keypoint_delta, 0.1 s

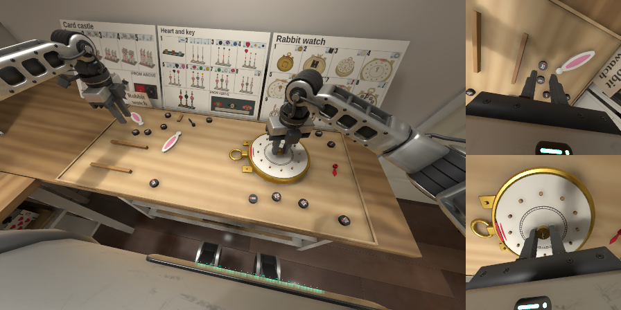R 151 388 311, 0 100 0, 99 0 12, 24. L -375 349 428, 0 100 0, 4 0 100, 26. Base. Head 10 53. Camera 439, 0 80 60, 100 0 0

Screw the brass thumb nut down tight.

R500501500525500513475500487 L500500500 B500500500
